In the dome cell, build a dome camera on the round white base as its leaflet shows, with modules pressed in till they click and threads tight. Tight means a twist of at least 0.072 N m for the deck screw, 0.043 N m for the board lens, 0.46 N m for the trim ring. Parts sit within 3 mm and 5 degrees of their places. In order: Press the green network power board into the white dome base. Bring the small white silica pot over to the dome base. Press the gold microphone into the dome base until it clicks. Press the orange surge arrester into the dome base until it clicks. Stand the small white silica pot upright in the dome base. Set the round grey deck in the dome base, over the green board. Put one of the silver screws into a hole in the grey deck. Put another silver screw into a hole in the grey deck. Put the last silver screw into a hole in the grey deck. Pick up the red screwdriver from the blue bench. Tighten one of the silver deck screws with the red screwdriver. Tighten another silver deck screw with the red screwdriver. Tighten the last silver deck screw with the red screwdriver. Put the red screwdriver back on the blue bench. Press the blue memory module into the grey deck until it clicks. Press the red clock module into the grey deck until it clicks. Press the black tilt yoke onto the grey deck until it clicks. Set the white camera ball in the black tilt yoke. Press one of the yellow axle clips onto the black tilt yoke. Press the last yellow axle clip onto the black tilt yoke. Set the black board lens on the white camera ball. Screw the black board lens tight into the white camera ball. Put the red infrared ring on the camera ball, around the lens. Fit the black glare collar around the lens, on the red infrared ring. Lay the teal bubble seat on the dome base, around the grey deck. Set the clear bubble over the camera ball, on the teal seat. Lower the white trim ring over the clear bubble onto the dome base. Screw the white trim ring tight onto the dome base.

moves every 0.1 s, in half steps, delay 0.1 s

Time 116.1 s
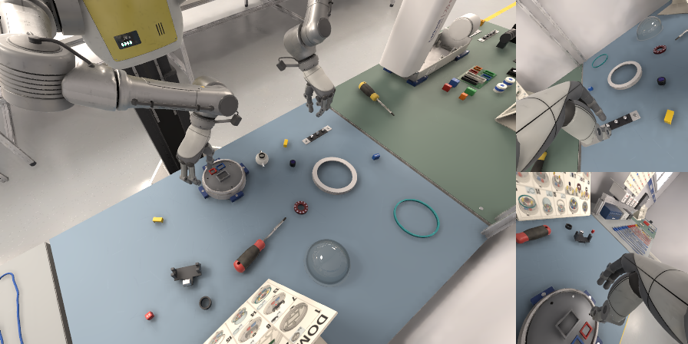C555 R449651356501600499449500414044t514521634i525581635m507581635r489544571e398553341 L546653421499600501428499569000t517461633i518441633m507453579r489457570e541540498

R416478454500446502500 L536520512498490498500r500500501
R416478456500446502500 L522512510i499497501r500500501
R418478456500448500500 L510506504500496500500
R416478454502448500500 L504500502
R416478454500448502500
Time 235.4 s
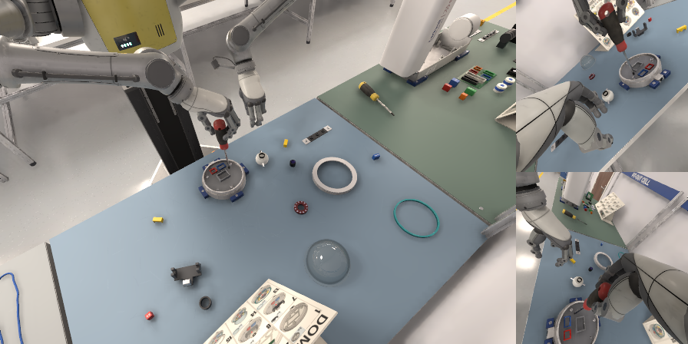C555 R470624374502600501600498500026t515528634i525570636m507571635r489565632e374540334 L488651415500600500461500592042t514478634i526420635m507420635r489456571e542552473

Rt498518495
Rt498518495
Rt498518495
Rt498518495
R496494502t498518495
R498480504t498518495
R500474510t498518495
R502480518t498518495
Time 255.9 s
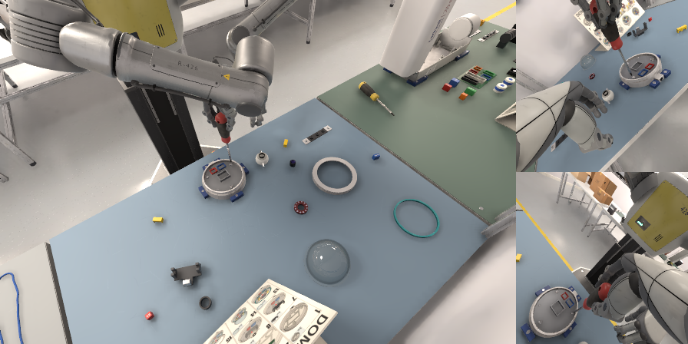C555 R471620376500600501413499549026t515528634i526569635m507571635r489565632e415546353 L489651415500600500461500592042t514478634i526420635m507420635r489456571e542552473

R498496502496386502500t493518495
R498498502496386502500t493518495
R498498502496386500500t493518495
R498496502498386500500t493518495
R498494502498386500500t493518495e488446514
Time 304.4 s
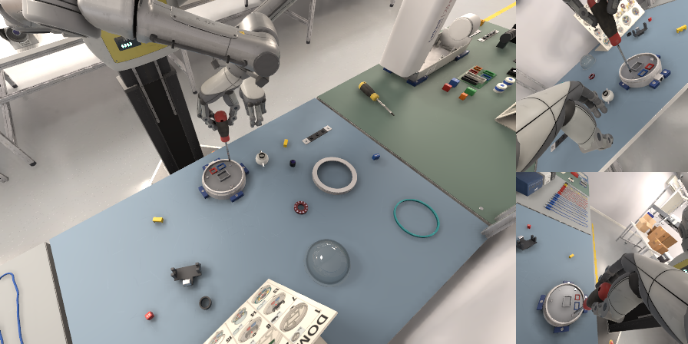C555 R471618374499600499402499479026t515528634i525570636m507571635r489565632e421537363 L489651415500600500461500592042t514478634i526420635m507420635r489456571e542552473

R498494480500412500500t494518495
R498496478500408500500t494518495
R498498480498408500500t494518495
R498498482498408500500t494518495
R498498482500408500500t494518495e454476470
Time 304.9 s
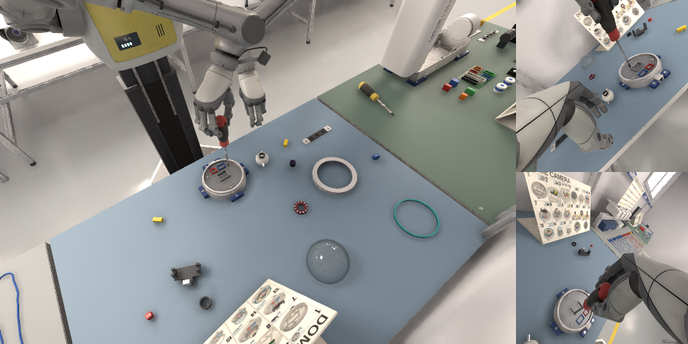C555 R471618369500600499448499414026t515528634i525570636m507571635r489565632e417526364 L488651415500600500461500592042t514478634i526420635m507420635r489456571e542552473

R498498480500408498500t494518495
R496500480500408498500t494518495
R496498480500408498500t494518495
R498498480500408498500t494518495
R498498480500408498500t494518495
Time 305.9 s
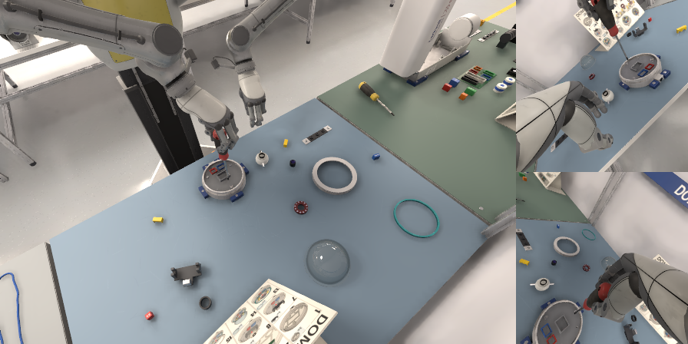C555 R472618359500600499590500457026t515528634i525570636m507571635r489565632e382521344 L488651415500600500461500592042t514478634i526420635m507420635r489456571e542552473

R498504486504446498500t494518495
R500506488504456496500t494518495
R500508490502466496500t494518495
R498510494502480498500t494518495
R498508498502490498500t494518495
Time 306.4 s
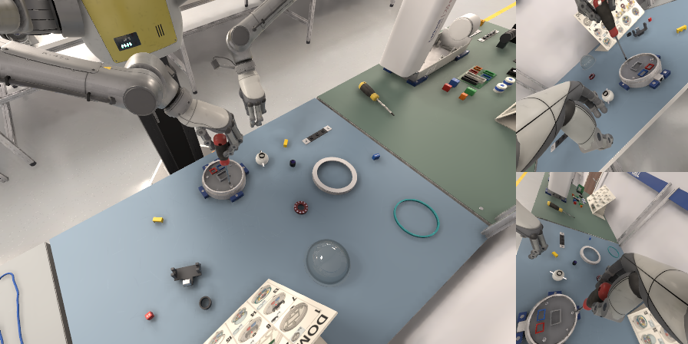C555 R472620356501600500600499499026t515528634i525570636m507571635r489565632e371534335 L488651415500600500461500592042t514478634i526420635m507420635r489456571e542552473

Rt494518495
Rt494518495
Rt494518495
Rt494518495
Rt494518495
Rt494518495
Rt494518495
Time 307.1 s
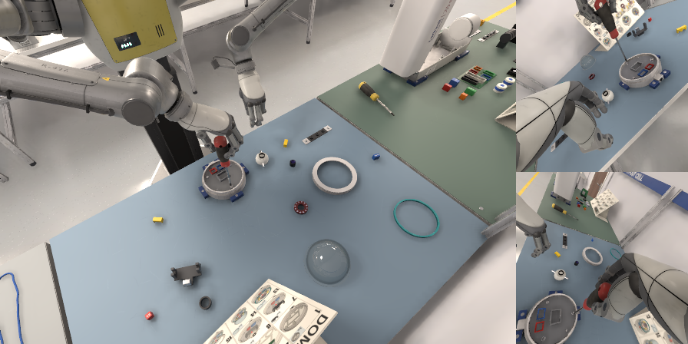C555 R472621356502600500600498500026t515528634i525570636m507571635r489565632e370535335 L488651415500600500461500592042t514478634i526420635m507420635r489456571e542552473

Rt494518495
Rt494518495
Rt494518495
Rt494518495
Rt494518495
Rt494518495
R498496504t494518495
Rt494518495
Rt494518495
Rt494518495
Rt494518495
Rt494518495
R496500500t494518495
R496504500502500500500t494518495
R496504500t494518495
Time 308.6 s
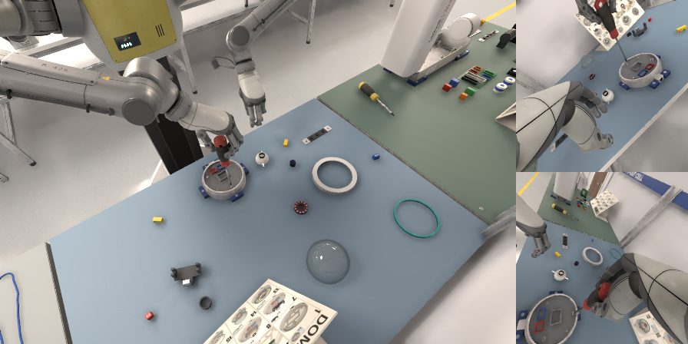C555 R472621356502600500600498500026t515528634i525570636m507571635r489565632e370535335 L488651415500600500461500592042t514478634i526420635m507420635r489456571e542552473

R496504500t494518495
Rt494518495
R498504502t494518495
R498504502t494518495
R498504502t494518495
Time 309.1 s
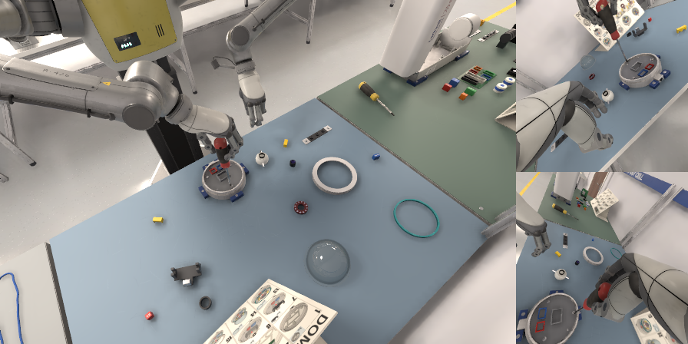C555 R472622356502600501600498500026t515528634i525570636m507571635r489565632e370537334 L488651415500600500461500592042t514478634i526420635m507420635r489456571e542552473

R496506502t494518495
Rt494518495
Rt494518495
Rt494518495
Rt494518495
Rt494518495
Rt494518495
R498502502t494518495
R498498502t494518495
R496496502t494518495
R496494502t494518495i499489496
Rt494518495
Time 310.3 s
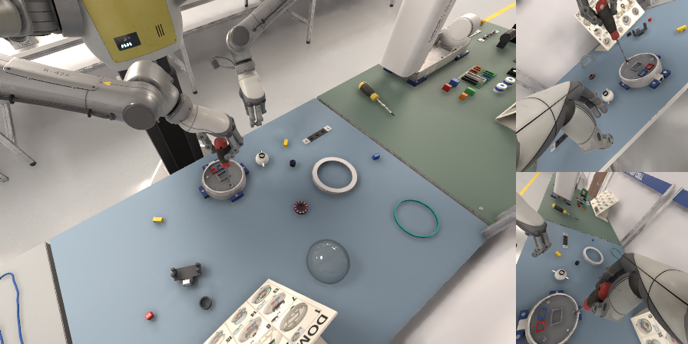C555 R472622356501600501600499500026t515528634i525570636m507571635r489565632e370537334 L488651415500600500461500592042t514478634i526420635m507420635r489456571e542552473

Rt494518495
Rt494518495
Rt494518495
R498500502t494518495
R498504502t494518495
R498506502t494518495
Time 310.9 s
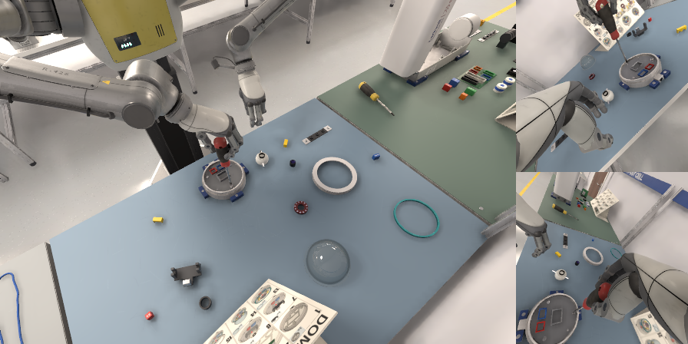C555 R472622356501600501600499500026t515528634i526569635m507571635r489565632e370537334 L488651415500600500461500592042t514478634i526420635m507420635r489456571e542552473

R498504502t494518495
Rt494518495
Rt494518495
Rt494518495
R496504502t494518495
Rt494518495
Rt494518495
Rt494518495
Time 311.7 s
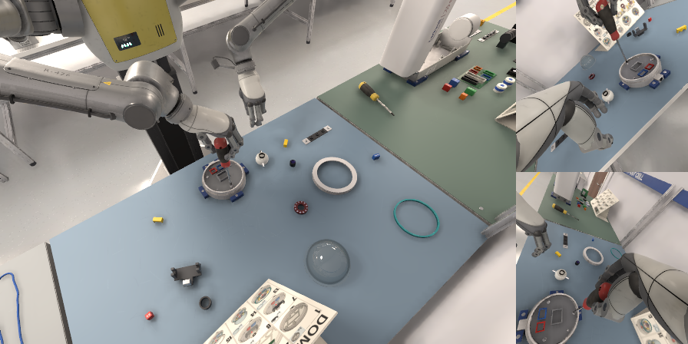C555 R472622356502600501600498500026t515528634i526569635m507571635r489565632e370537334 L488651415500600500461500592042t514478634i526420635m507420635r489456571e542552473

R498502500t494518495
R498498502t494518495
R498496502t494518495
R496494502t494518495
Rt494518495
R498494500t494518495
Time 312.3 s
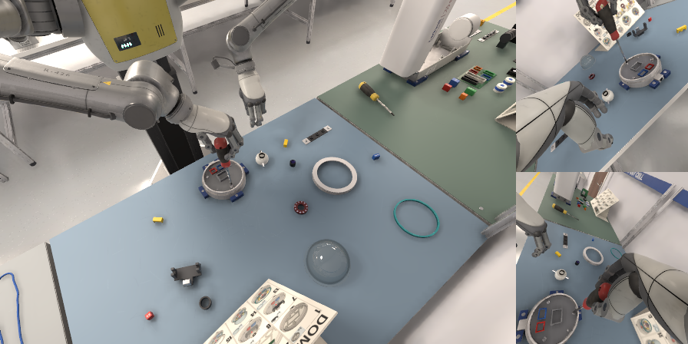C555 R472622356501600501600499500026t515528634i526569635m507571635r489565632e370537334 L488651415500600500461500592042t514478634i526420635m507420635r489456571e542552473

R498498500500500498500t494518495
R498500500t494518495
R498502500t494518495
R498502502t494518495e506502500
R498504502t494518495
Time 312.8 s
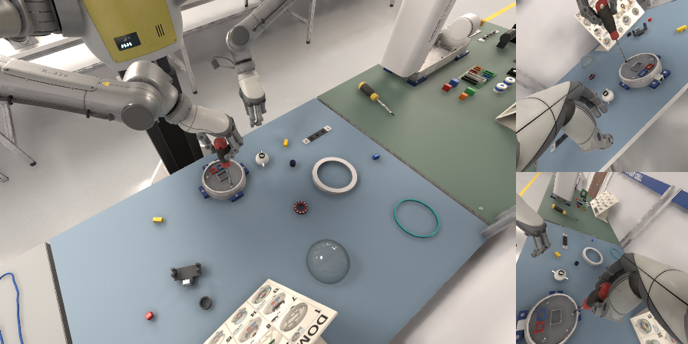C555 R472622355502600501600498500026t515528634i526569635m507571635r489565632e370537334 L488651415500600500461500592042t514478634i526420635m507420635r489456571e542552473

R498504502t494518495
Rt494518495
Rt494518495
Rt494518495
Rt495518495
Rt495518495
Rt495518495
Rt495518495
R498502504500514500500t495518495
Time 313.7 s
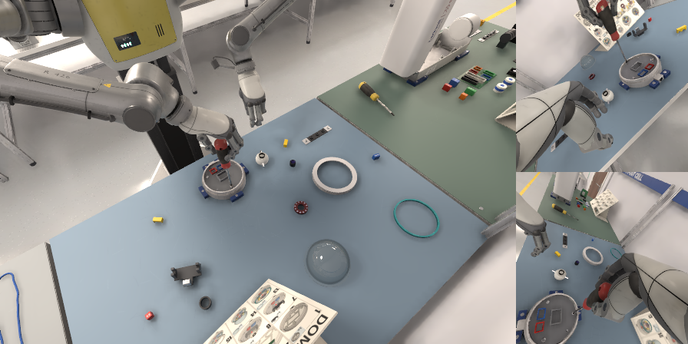C555 R472623355502600501600498500026t515528634i526569635m507571635r489565632e370537334 L488651415500600500461500592042t514478634i526420635m507420635r489456571e542552473

R496504504500538502500t495518495e536452524
R498506504500560502500t495518495
R500504504500574500500t495518495
R502504502498580500500t495518495i498490497
R500504498498590500500t495518495
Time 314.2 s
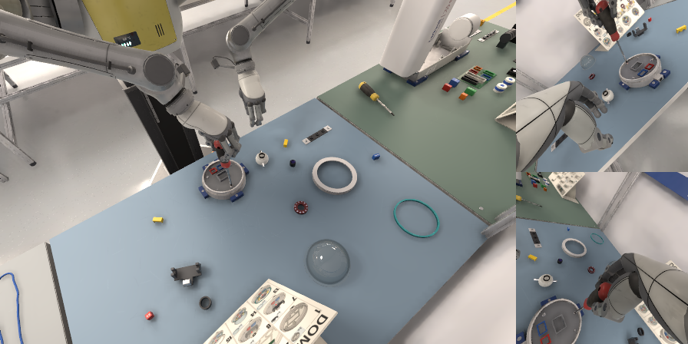C555 R473623356502600502590499456026t515528634i526569635m507571635r489565632e378526340 L488651415500600500461500592042t514478634i526420635m507420635r489456571e542552473

R500502498498602500500t495518495
R500502500498612502500t495518495
R500502502498614502500t495518495
R500502502498614502500t495518495e598524550
R500502502498614502500t495518495
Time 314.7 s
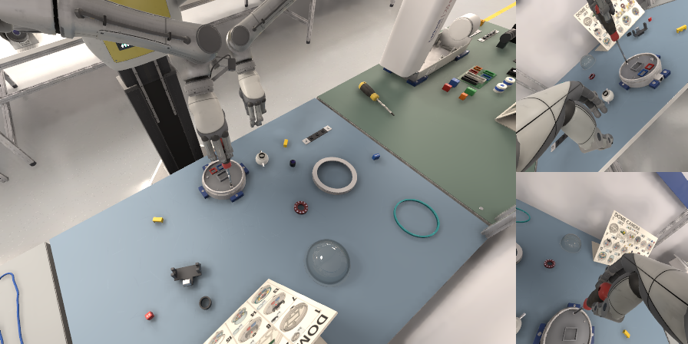C555 R473623355503600500516500401026t515528634i525569635m507571635r489565632e398527348 L489651415500600500461500592042t514478634i526420635m507420635r489456571e542552473

R498500500498614502500t495518495
R496500500498614502500t495518495
R496502498500614502500t495518495
R496502500500614502500t495518495e546558522
R494502500500614500500t495518495e538544522
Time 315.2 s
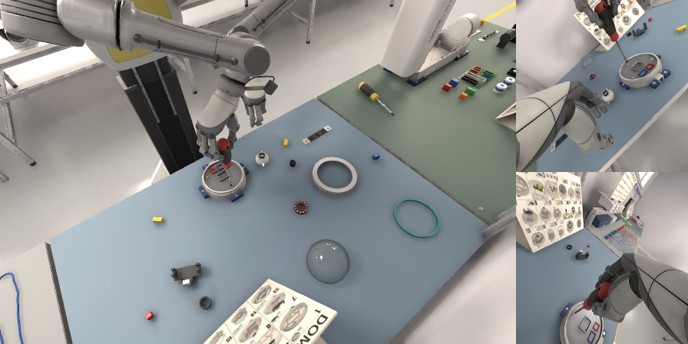C555 R473623355500600498423499436026t515528634i525569635m507571635r489565632e416538357 L489651415500600500461500592042t514478634i526420635m507420635r489456571e542552473

R494500500500614500500t495518495
R496500500500614500500t495518495
R494502498500614500500t495518495e500562484
R492502498500612500500t495518495
R492502500502612498500t495518495
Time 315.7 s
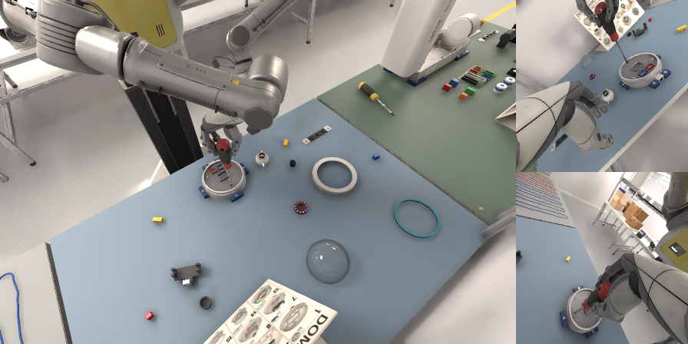C555 R473623355498600499406498533026t515528634i525569635m507571635r489565632e420550357 L489651415500600500461500592042t514478634i526420635m507420635r489456571e542552473

R492502502502614498500t495518495
R492502502502614498500t495518495
R494502500502614498500t495518495
R494502500502616498500t495518495e400498440
R494502502502616498500t495518495
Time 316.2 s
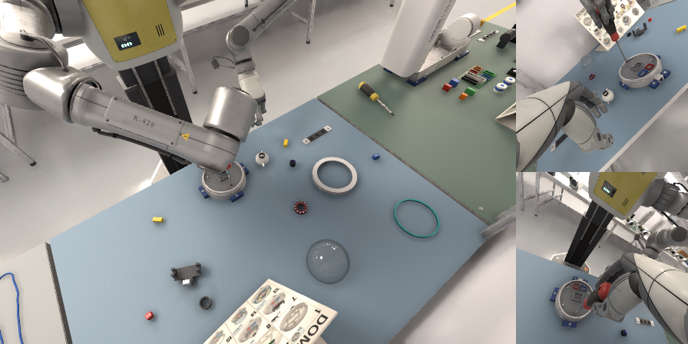C555 R473623355498600500479499598026t515528634i525569635m507571635r489565632e403556343 L488651415500600500461500592042t514478634i526420635m507420635r489456571e542552473

R494502504502614498500t495518495
R494502502502614496500t495518495
R496502502502616496500t495518495
R496502502502614496500t495518495
R498502504502614496500t495518495
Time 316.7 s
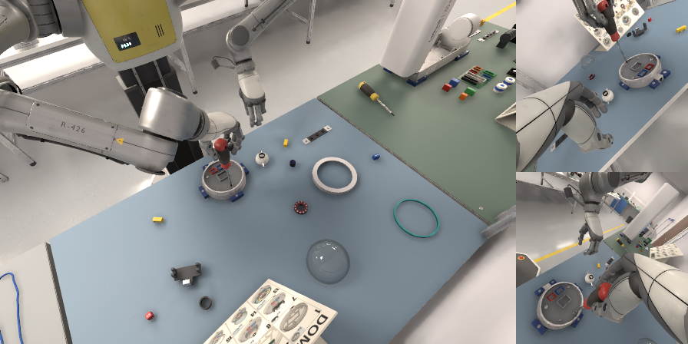C555 R472623356499600501574500568026t515528634i525569635m507571635r489565632e377548333 L488651415500600500461500592042t514478634i526420635m507420635r489456571e542552474

R498502506502602496500t495518495
R498502506500584496500t495518495
R498500502500556498500t495518495
Rt495518495
R496500498498506500500t495518495
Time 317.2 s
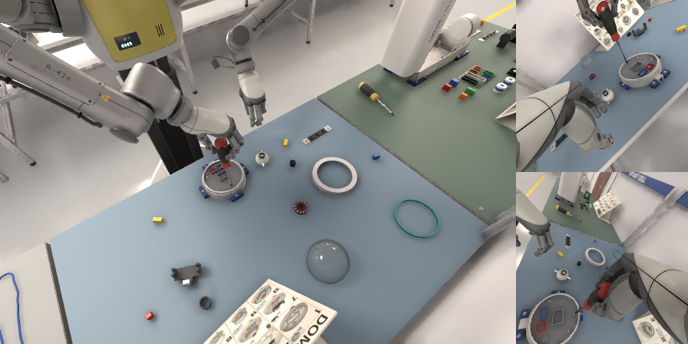C555 R473623356502600502600498501026t515528634i525569635m507571635r489565632e379520343 L489651415500600500461500592042t514478634i526420635m507420635r489456571e542552473

Rt495518495
Rt495518495
Rt495518495
Rt495518495
R498502502t495518495
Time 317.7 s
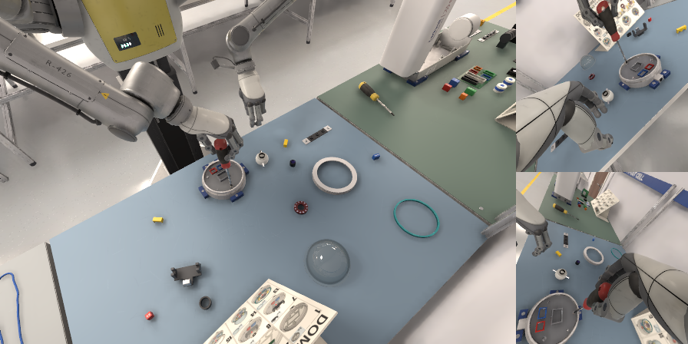C555 R472623356502600501600498501026t515528634i525569635m507571635r489565632e381518345 L488651415500600500461500592042t514478634i526420635m507420635r489456571e542552473

Rt495518495
Rt495518495
Rt495518495
R498498500t495518495
R498496502t495518495
R498492502t495518495
R496486502t495518495
R496484502502486500500t495518495
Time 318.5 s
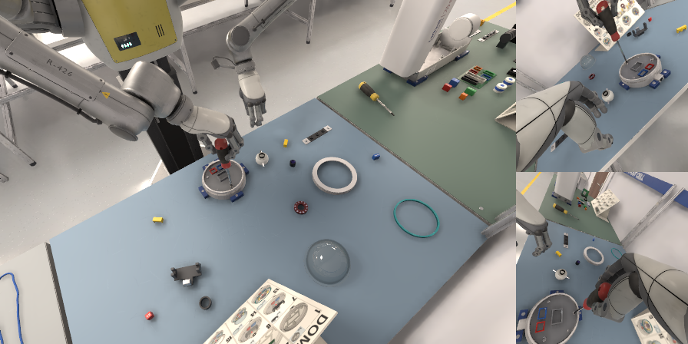C555 R473623356502600501600498501026t515528634i525570635m507571635r489565632e381517345 L489651415500600500461500592042t514478634i526420635m507420635r489456571e542552473

R498486502502460500500t495518495
R496490498500430500500t495518495
R494494494500404498500t495518495e470642442
R496498494502390498500t495518495
R498498498502386500500t495518495
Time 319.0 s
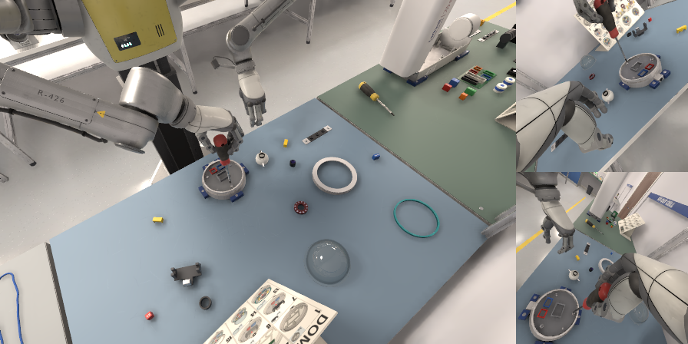C555 R472620356500600501589499545026t515528634i525570635m507571635r489565632e372537335 L488651415500600500461500592042t514478634i526420635m507420635r489456571e542552473

R500498502502386500500t495518495
R500496502500386500500t495518495
R500496502500386500500t495518495
R500496500500386502500t495518495
R500498502498386504500t495518495
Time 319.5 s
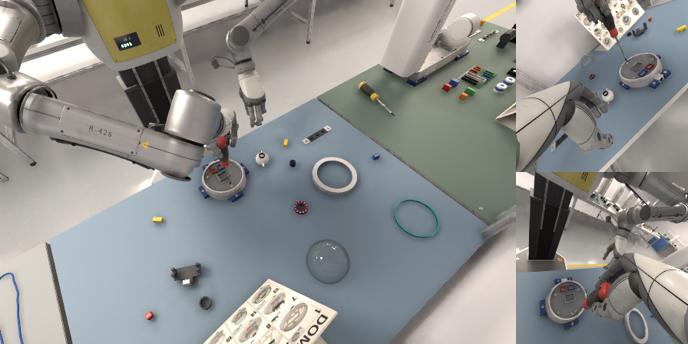C555 R472620355500600502507498600026t515528634i525570635m507571635r489565632e391554337 L488651415500600500461500592042t514478634i526420635m507420635r489456571e542552473

R500498502498386502500t495518495
R500496504498386502500t495518495
R500496502496386502500t495518495
R500496502496386502500t495518495e564456564
R498496502496386502500t495518495
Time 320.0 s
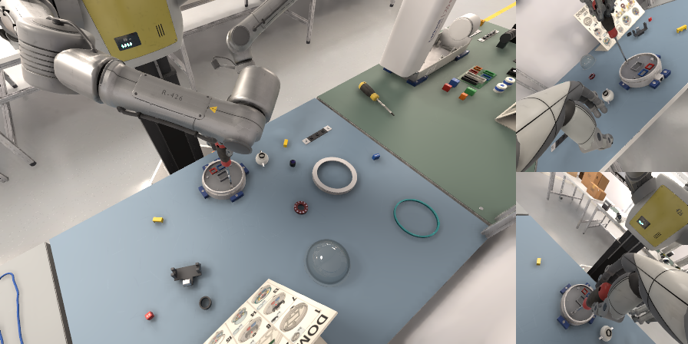C555 R473621355500600501418499558026t515528634i525570635m507571635r489565632e415553352 L489651415500600500461500592042t514478634i526420635m507420635r489456571e542552473

R498494502496384502500t495518495e530438544
R498496502498384502500t495518495m499493497
R496494502498386502500t495518495
R498494502498386500500t495518495
R498494502498386500500t495518495m500494498
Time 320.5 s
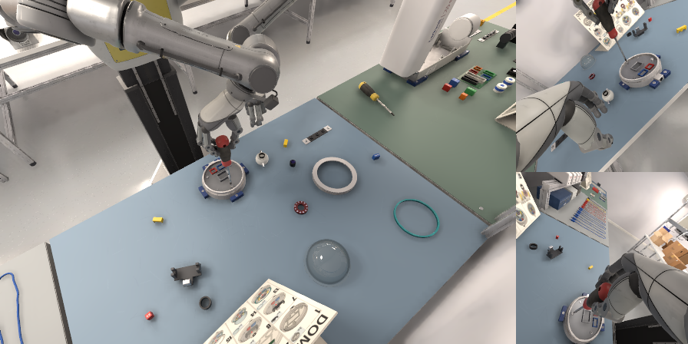C555 R473621355499600499409499459026t515528634i525569635m507571635r489565632e419537361 L489651415500600500461500592042t514478634i526420635m507420635r489456571e542552473

R496496504498386500500t495518495
R496496504498386500500t495518495
R496496504500386500500t495518495
R496496504500388500500t495518495
R496498502500388500500t495518495
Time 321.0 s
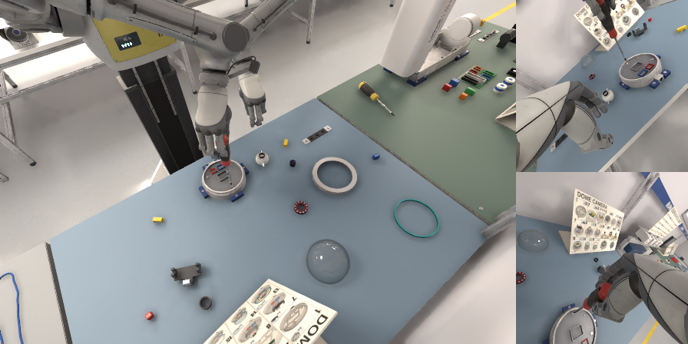C555 R473620355501600498489499401026t515528634i525569635m507571635r489565632e407523357 L489651415500600500461500592042t514478634i526420635m507420635r489456571e542552473

R494498502500386500500t495518495
R494498502500386498500t495518495
R494498502500394498500t495518495e410510454
R494498502502408498500t495518495
R494500502502416500500t495518495
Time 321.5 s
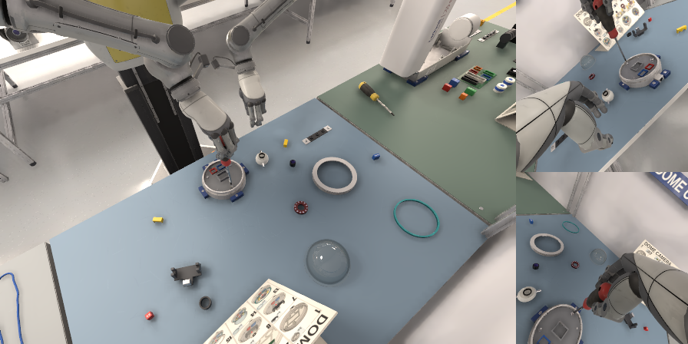C555 R473621356501600499578498438026t515528634i525569635m507571635r489565632e385521345 L488651415500600500461500592042t514478634i526420635m507420635r489456571e542552473

R496500502502424498500t495518495
R498500498502432496500t495518495e444576452
R498500496502448496500t495518495
Rt495518495
R496500500502492498500t495518495
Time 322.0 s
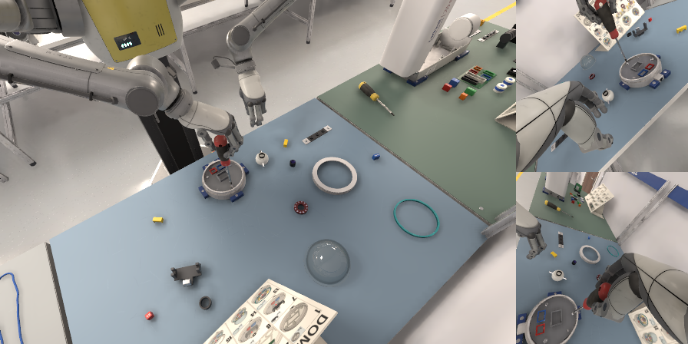C555 R473621356501600500600499497026t515528634i525569635m507571635r489565632e372532336 L489651415500600500461500592042t514478634i526420635m507420635r489456571e542552473

Rt495518495
Rt495518495
R498498502502502500500t495518495
R498498500t495518495
Rt495518495
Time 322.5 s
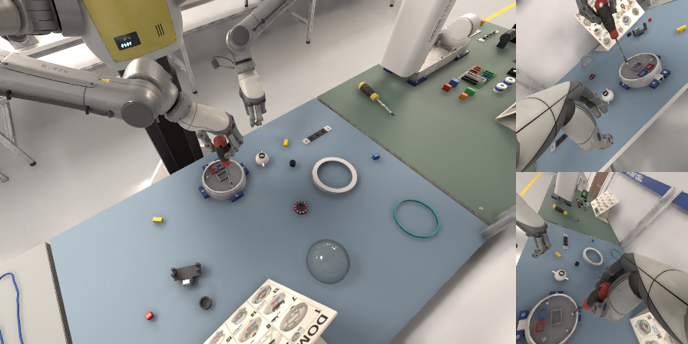C555 R472621356502600501600498500026t515528634i525569635m507571635r489565632e370535335 L488651415500600500461500592042t514478634i526420635m507420635r489456571e542552473

Rt495518495
Rt495518495
Rt495518495
Rt495518495
Rt495518495
Rt495518495
R500502500498500502500t494518495
Rt494518495
R500502502t494518495
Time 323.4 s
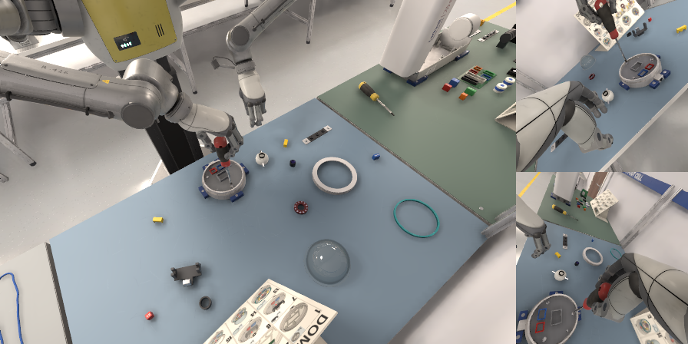C555 R473621356501600501600499500026t515528634i525569635m507571635r489565632e371535335 L488651415500600500461500592042t514478634i526420635m507420635r489456571e542552473

R498502502t494518495
R496504502t494518495
R496504502t494518495
R498504502t494518495
Rt494518495
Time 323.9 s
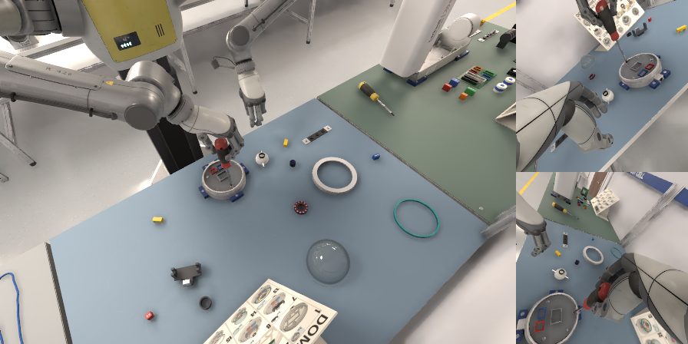C555 R473623355501600501600499500026t515528634i525569635m507571635r489565632e371536335 L488651415500600500461500592042t514478634i526420635m507420635r489456571e542552473

Rt494518495
Rt494518495
Rt494518495
Rt494518495
Rt494518495
Rt494518495
R496500502498512500500t494518495
R496502502498536500500t494518495
R498504504500558500500t494518495
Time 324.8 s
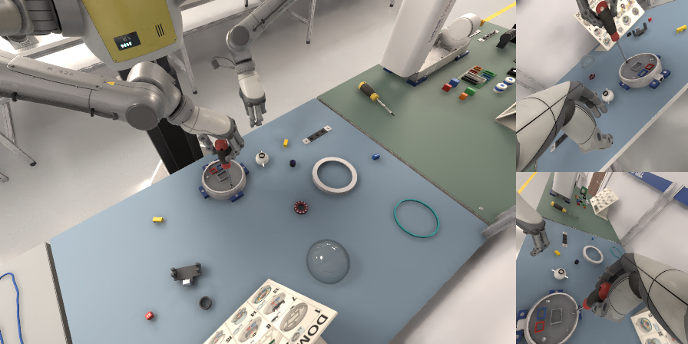C555 R473623355501600501600499497026t515528634i525569635m507571635r489565632e372534336 L488651415500600500461500592042t514478634i526420635m507420635r489456571e542552473

R500502506500574502500t494518495e558458536
R500502502498582502500t494518495
R500502498498592500500t494518495
R500502498498604500500t494518495e586496540
R500502500498612500500t494518495
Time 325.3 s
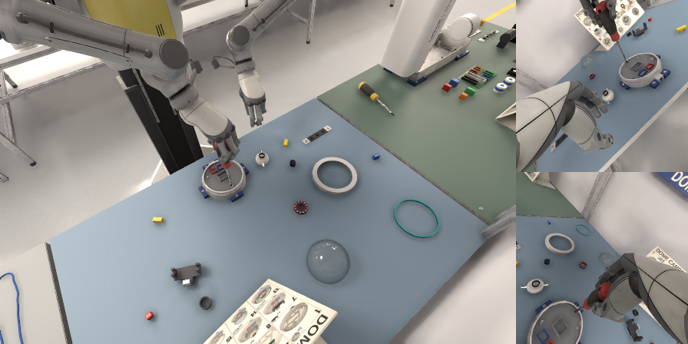C555 R473623356501600501577500436026t515528634i525569635m507571635r489565632e386523344 L488651415500600500461500592042t514478634i526420635m507420635r489456571e542552473

R500500502498614502500t494518495
R498500502498614502500t494518495
R498502502498614502500t494518495
R496502500500614502500t494518495e574544536
R496500500500614502500t494518495
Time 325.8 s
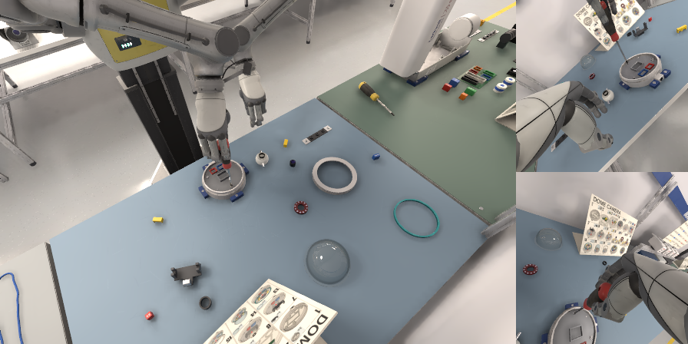C555 R474624355502600500485500401026t515528634i525569635m507571635r489565632e408527355 L489651415500600500461500592042t514478634i526420635m507420635r489456571e542552473

R496500500500614502500t494518495
R496502500502614502500t494518495
R494502500502614500500t494518495
R494500502502612500500t494518495e522564500
R494500502502612500500t494518495
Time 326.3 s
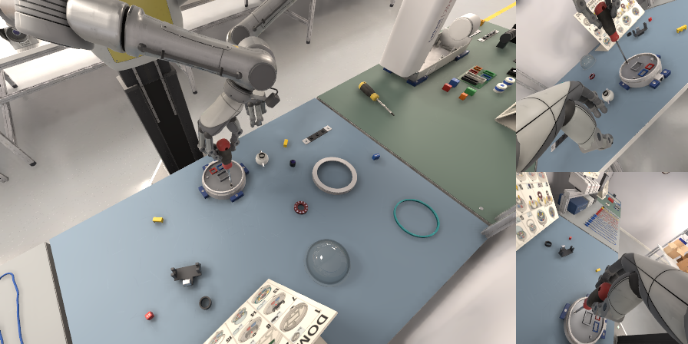C555 R473624355500600499407500463026t515528634i525569635m507571635r489565632e419541359 L489651415500600500461500592042t514478634i526420635m507420635r489456571e542552473

R494502502502614500500t494518495
R494502502502614498500t494518495
R492502500502614498500t494518495e464540460
R492502500502614498500t494518495
R492502502502614498500t494518495
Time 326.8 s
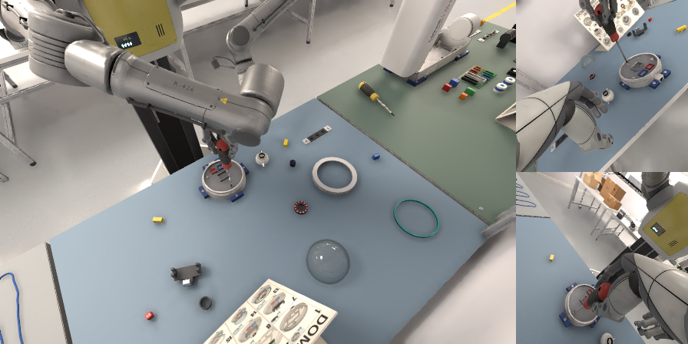C555 R473624355500600499420500560026t515528634i525569635m507571635r489565632e415553352 L489651415500600500461500592042t514478634i526420635m507420635r489456571e542552473

R494502502504614498500t494518495
R494502502504614496500t494518495
R494502502502614496500t494518495
R496502504502614496500t494518495e394480456
R496502504504614496500t494518495
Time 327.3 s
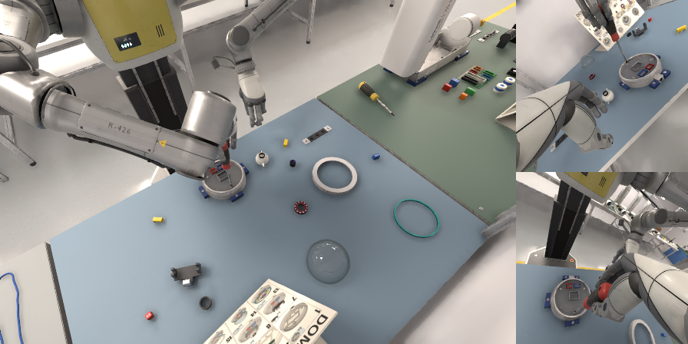C555 R472624355499600499510501599026t515528634i525569635m507570635r489565632e392553338 L488651415500600500461500592042t514478634i526420635m507420635r489456571e542552473

R496502502502614496500t494518495
R498502502502614496500t494518495
R498502504502614496500t493518495
R498502504502604496500t493518495
R498502504500584498500t493518495
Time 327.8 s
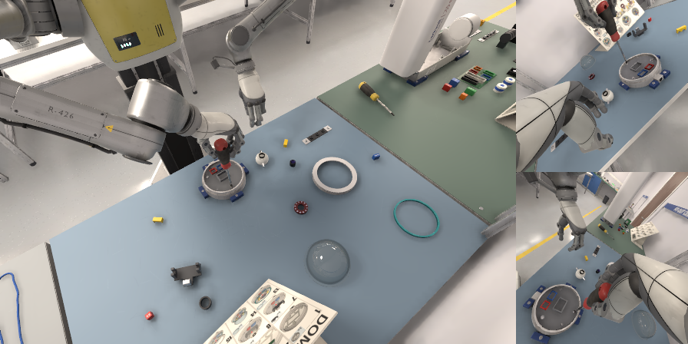C555 R472624356499600500591500542026t515528634i525569635m507570635r489565632e374536335 L488651415500600500461500592042t514478634i526420635m507420635r489456571e542552473

R498500502500556498500t493518495
Rt493518495
R498502498498506500500t493518495
R496502498t493518495
Rt493518495
